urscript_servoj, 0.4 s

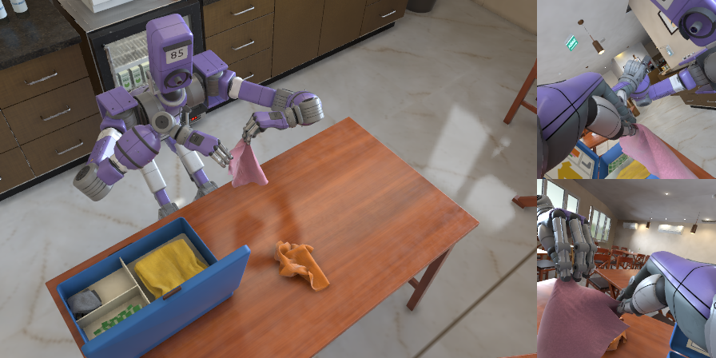R joints 129 46 -56 127 57 -72 77, 524 -28 348, 40 50 -77, 85 11 51, 0, tips 15 40 126, 22 51 126, 3 47 126, -13 47 122. L joints 125 31 -47 67 145 -93 -52, 502 65 372, -24 -60 -76, 28 71 -65, 0, tips 14 -39 125, 22 -51 126, 4 -49 126, -13 -47 122. Torso joints 263. Base. Camera 1401 -586 1486, -49 41 -77, 61 79 3
servoj([2.2575, 0.8006, -0.9773, 2.2172, 0.9953, -1.2644, 1.3370]) # right
rq_move(255) # right
set_thumb([0.015, 0.040, 0.126]) # right
set_index([0.022, 0.051, 0.126]) # right
set_middle([0.003, 0.047, 0.126]) # right
set_ring([-0.013, 0.047, 0.122]) # right
servoj([2.1835, 0.5414, -0.8184, 1.1637, 2.5348, -1.6259, -0.9024]) # left
rq_move(255) # left
set_thumb([0.014, -0.039, 0.125]) # left
set_index([0.022, -0.051, 0.126]) # left
set_middle([0.004, -0.049, 0.126]) # left
set_ring([-0.013, -0.047, 0.122]) # left
set_torso([0.263])
set_base([0.000, 0.000, 0.0000])

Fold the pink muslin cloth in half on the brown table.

servoj([2.4049, 0.7243, -1.0524, 2.2264, 0.9195, -1.4666, 1.3665]) # right
set_thumb([0.017, 0.057, 0.120]) # right
set_index([0.020, 0.040, 0.122]) # right
set_middle([0.004, 0.043, 0.124]) # right
set_ring([-0.013, 0.048, 0.122]) # right
set_thumb([0.016, -0.055, 0.120]) # left
set_index([0.020, -0.042, 0.122]) # left
set_middle([0.005, -0.044, 0.123]) # left
